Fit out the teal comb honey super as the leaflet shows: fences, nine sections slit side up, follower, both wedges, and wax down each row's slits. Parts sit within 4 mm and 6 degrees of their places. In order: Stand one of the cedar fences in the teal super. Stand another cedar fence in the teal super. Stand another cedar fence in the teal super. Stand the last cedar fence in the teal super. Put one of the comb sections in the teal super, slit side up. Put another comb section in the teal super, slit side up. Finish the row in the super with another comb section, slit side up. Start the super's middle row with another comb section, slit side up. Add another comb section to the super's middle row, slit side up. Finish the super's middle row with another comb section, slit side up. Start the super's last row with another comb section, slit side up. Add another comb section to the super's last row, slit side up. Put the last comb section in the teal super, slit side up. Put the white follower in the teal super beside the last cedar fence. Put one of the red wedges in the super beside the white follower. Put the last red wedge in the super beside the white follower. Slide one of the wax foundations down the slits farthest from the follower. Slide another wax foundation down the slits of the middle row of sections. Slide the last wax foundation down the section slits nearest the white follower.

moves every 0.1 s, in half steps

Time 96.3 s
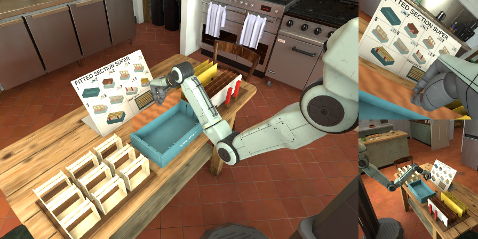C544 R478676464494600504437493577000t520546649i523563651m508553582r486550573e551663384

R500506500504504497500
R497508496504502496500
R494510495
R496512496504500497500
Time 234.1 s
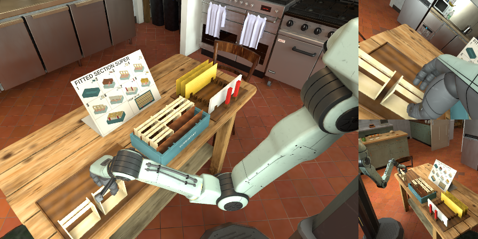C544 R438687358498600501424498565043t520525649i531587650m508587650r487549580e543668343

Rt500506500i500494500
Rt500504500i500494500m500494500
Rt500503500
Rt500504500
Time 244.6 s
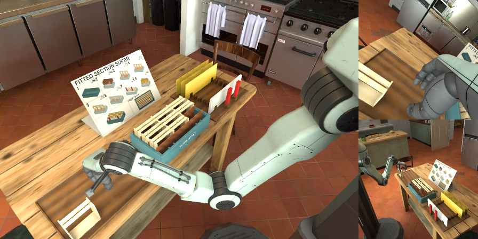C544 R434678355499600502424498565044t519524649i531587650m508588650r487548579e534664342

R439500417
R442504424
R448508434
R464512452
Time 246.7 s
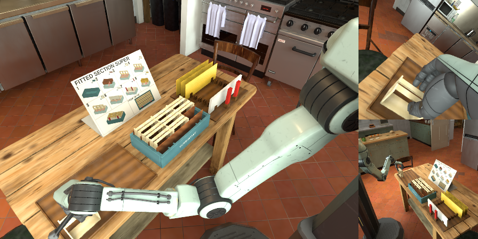C544 R418687334498600501423498564035t519529649i530583650m508583650r487548579e525658333

Rt500505500i500494500m500494500
Rt500502500i500499500m500498500
Rt500504499i500497499m500497499
Rt501507498i500496499m500497498r500500497
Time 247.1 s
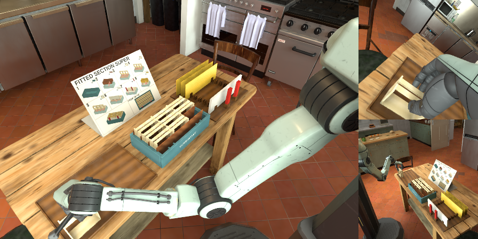C544 R418687334498600501423498564029t519531649i531580650m508580650r487548579e525658333

Rr500500496
Rt500507499m500497499
Ri499496499r500500497
Rr500500497
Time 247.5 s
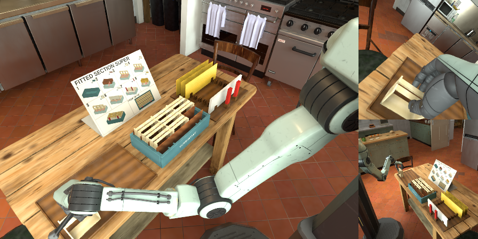C544 R418687334498600501423498564028t519532649i531579650m508580650r487548575e525658333

Rr500500497
Rt501507498r500501497
R500492500
R500478500
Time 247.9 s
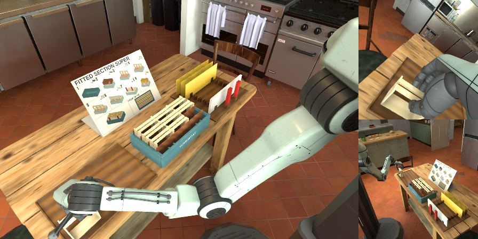C544 R418686334498600501423498564028t519532648i531579650m508580650r487549571e525658333

R500456500r500501498
R500434500
R504414504
R512404513
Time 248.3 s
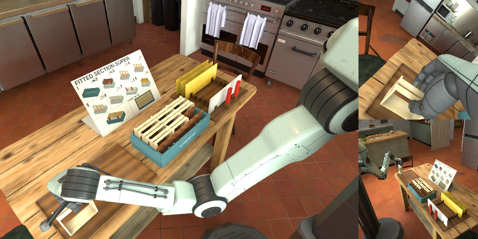C544 R419670335498600501423497564028t519532648i531579650m508580650r487550569e521655332

R525414531
R542432555
R558458572
R565480580
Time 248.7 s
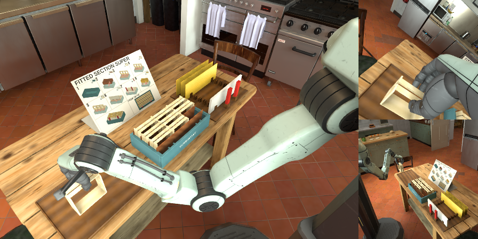C544 R429658347497600501423497564028t519532648i531579650m508580650r487550569e521655336

R568494584
R569500584502500501500
R569502584
R569502584502502501500
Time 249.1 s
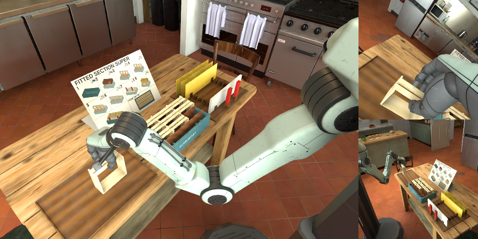C544 R442657363496600502423496564028t519532648i531579650m508580650r487550569e530662345

R569500584504502502500
R568500584
R566500583504500500500
R568502584
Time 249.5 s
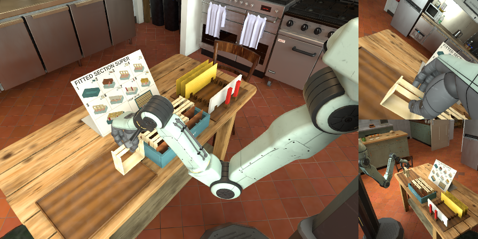C544 R458657383494600504424493564028t519532648i531579650m508580650r487550569e540667353

R568502582504502502500
R568500582
R568500582502500501500
R567500581504500502500
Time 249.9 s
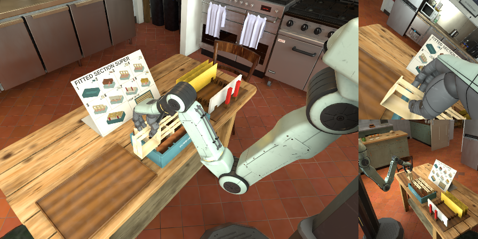C544 R473657402493600506424491564028t519532648i531579650m508580650r487550569e550670359

R567500581
R568500582504502502500
R568500584503502504500
R566500583
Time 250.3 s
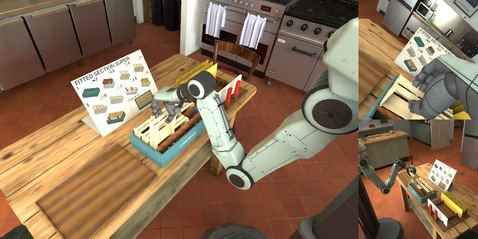C544 R488657420490599507425488565028t519532648i531579650m508580650r487550569e558672365

R567500581504500502500
R567500581
R568500582504502502500
R568500582
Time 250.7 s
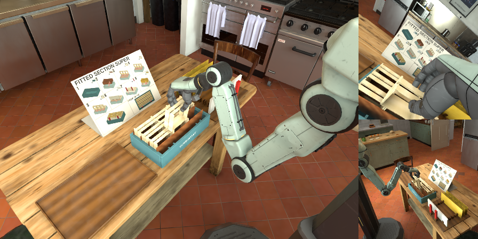C544 R503657438489599509425485564028t519532648i531579650m508580650r487550569e565672371

R568500582504500502500
R566500583
R564502577
R557504569
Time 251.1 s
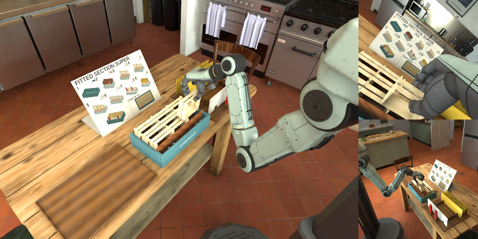C544 R517658455488599510425484564028t519532648i531579650m508580650r487550569e570670379

R544508554t502506499r500501500
R528514534
R513512518
hold
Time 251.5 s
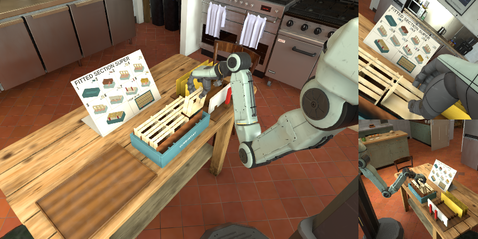C544 R523660462488599510425484564028t520532649i531579650m508579650r487551569e572669383

hold
R500500500
hold
R498504499
R496510498499498502500
